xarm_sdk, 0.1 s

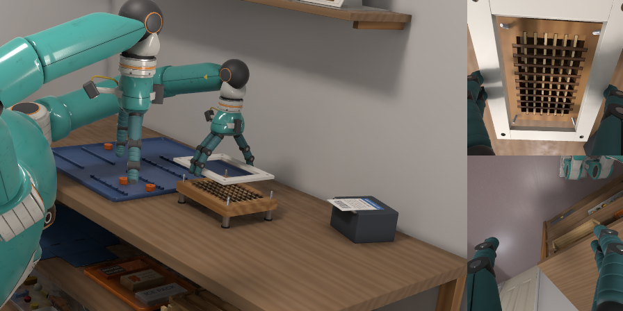R 292 -329 269, 0 0 -100, 0 100 0, 126, tips 0 -75 146, 12 74 147, -12 74 147. L 568 206 105, -1 0 -100, 89 46 -1, 126, tips 0 86 139, 12 -84 141, -12 -84 140. Base. Camera 177 -1576 637, 22 94 -26, 97 -20 11
right.set_servo_cartesian([292.1, -328.9, 269.5, -179.9, 0.0, -180.0])
right.set_gripper_position(850)
right.move_thumb(0.0, -74.9, 145.6)
right.move_index(11.5, 73.6, 146.7)
right.move_middle(-11.5, 73.6, 146.7)
left.set_servo_cartesian([568.3, 206.0, 104.8, -179.6, -0.3, 117.1])
left.set_gripper_position(850)
left.move_thumb(0.0, 85.9, 138.8)
left.move_index(11.5, -83.9, 140.5)
left.move_middle(-11.5, -83.9, 140.5)
base.move(0.0, 0.0, 0.0)

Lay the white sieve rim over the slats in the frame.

right.set_servo_cartesian([291.9, -328.7, 269.6, -180.0, 0.0, -180.0])
left.set_servo_cartesian([579.5, 193.6, 92.8, -179.9, 0.0, 117.0])
left.move_thumb(0.0, 61.6, 148.5)
left.move_index(11.5, -65.2, 148.1)
left.move_middle(-11.5, -65.0, 148.1)
base.move(-0.2, 0.0, 0.0)
